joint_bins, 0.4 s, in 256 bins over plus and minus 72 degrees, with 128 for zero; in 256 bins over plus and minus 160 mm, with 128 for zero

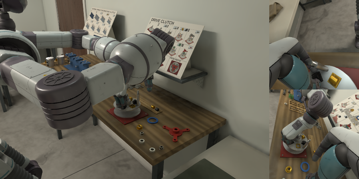R joints 3 93 26 110 119 -68 -43, 559 -453 277, 0 0 -100, 49 87 0, 21, tips 21 26 154, 23 82 155, 8 54 93. L joints 106 4 -93 89 102 -73 -63, 553 -254 91, 24 11 -96, 78 57 26, 8, tips 21 -38 153, 24 -77 155, 9 -56 79. Torso joints 491. Base. Camera -63 -1185 702, 54 73 -42, 80 -60 0

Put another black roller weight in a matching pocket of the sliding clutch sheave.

128 128 128 128 128 128 128 25 128 130 128 128 128 128 128 128 128 128 128 128 128 128 128 128 17 128 128 128 128 128 128 128 128 128 128 128 128 128
